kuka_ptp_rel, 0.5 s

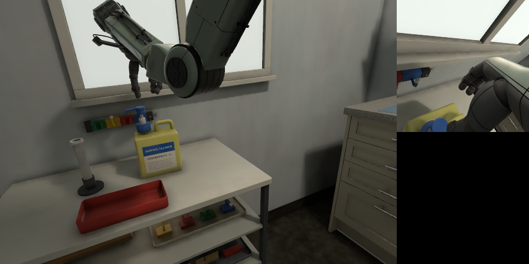R joints -5 30 93 -38 -106 64, 696 -64 328, 9 1 -100, 28 -96 1, 68, tips 20 13 149, 31 100 150, 8 100 150, -14 48 80. Torso joints 814. Camera 2 300 414, 71 -62 -33, -68 -73 -8

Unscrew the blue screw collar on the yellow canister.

PTP_REL {A1 -3.60, A2 3.63, A3 -8.76, A4 -2.08, A5 -2.50, A6 3.95}
GRIP(67.5)
